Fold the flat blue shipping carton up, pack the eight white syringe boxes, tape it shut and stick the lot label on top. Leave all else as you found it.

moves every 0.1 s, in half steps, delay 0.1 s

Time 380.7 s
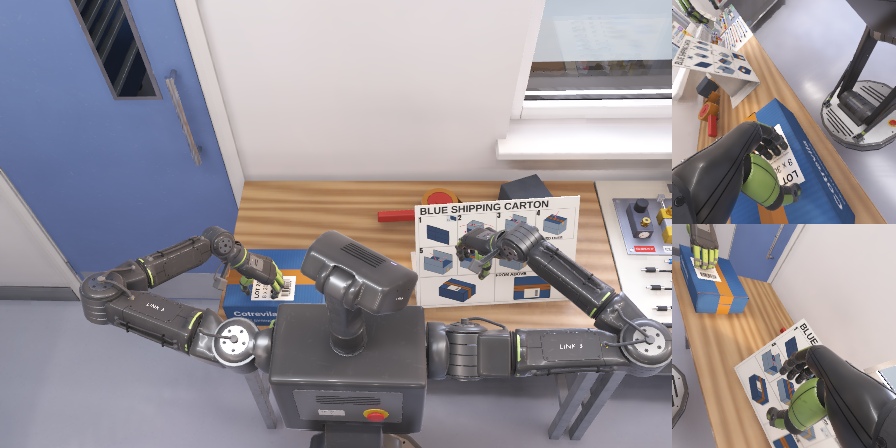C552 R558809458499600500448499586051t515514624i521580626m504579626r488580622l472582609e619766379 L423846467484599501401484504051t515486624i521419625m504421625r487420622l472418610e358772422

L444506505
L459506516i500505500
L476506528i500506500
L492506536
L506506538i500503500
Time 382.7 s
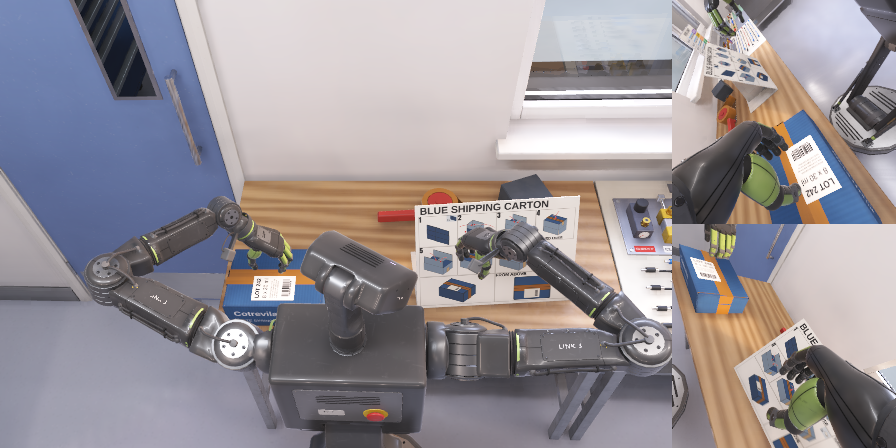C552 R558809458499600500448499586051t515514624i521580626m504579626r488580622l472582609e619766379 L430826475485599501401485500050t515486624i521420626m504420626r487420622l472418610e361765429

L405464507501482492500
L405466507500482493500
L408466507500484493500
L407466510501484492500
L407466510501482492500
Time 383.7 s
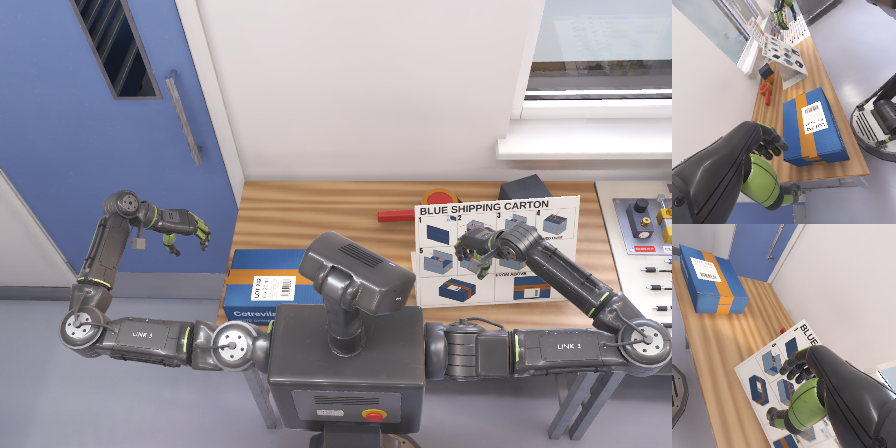C552 R558809458500600500448500586051t515514624i521580626m504579626r488580622l472582609e619766379 L385810479501600500404501471050t515486624i521421626m504420626r487420622l472418610e353774404

hold
hold
hold
L503498500
hold
hold
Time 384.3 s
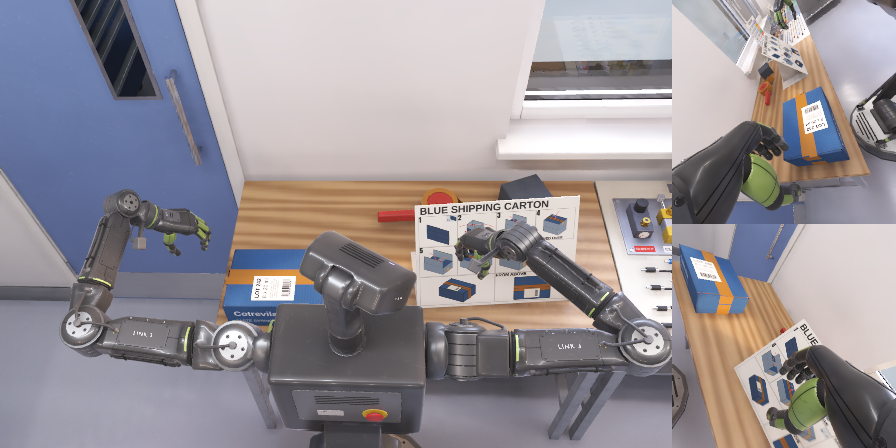C552 R558809458500600500448500586051t515514624i521580626m504579626r488580622l472582609e619766379 L386810479500600500404500472050t515486624i521421626m504420626r487420622l472418610e353774404

hold
hold
hold
hold
hold
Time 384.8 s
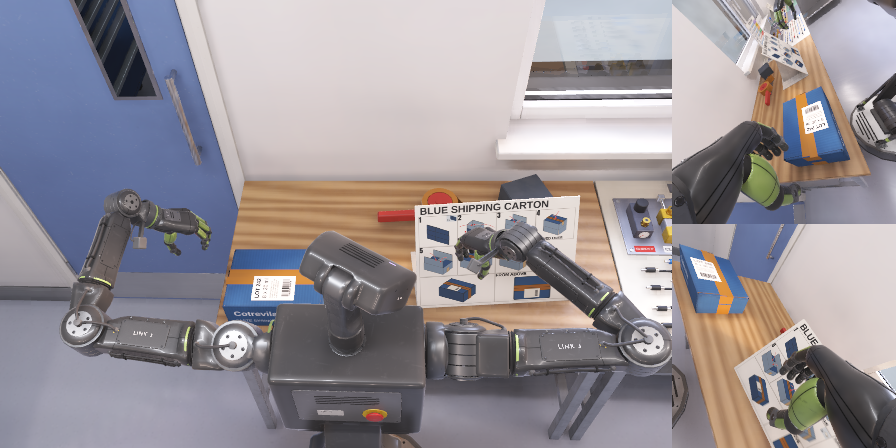C552 R558809458500600500448500586051t515514624i521580626m504579626r488580622l472582609e619766379 L386810480500600500404500472050t515486624i521421626m504420626r487420622l472418610e353774405

hold
hold
hold
hold
hold
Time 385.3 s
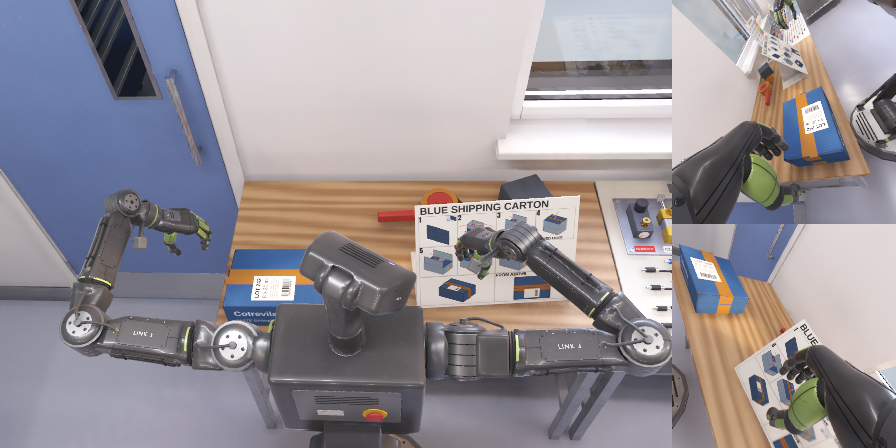C552 R558809458500600500448500586051t515514624i521580626m504579626r488580622l472582609e619766379 L386810480500600500404500472050t515486624i521421626m504420626r487420622l472418610e353774405

done
